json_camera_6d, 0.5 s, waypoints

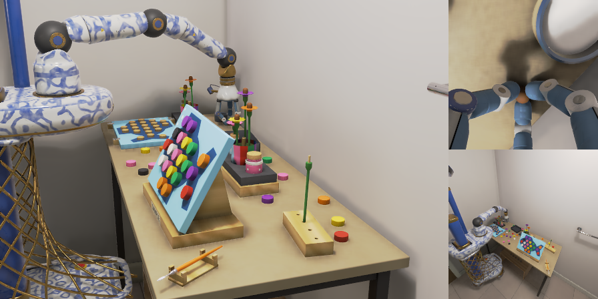R 19 -109 2067, 4 94 33, 93 -15 33, 9, tips 0 -13 146, 10 5 146, -11 6 146. Base. Camera 535, -1 -95 -30
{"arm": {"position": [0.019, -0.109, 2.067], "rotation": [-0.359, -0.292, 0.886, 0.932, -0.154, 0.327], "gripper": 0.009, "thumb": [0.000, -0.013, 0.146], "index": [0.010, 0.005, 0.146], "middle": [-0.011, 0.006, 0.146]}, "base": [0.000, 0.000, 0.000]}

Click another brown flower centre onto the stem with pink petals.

{"arm": {"position": [0.019, -0.167, 2.049], "rotation": [-0.359, -0.292, 0.886, 0.932, -0.154, 0.327], "gripper": 0.000, "thumb": [0.000, -0.001, 0.140], "index": [-0.006, -0.003, 0.136], "middle": [0.005, -0.002, 0.136]}, "base": [0.000, 0.000, 0.000]}
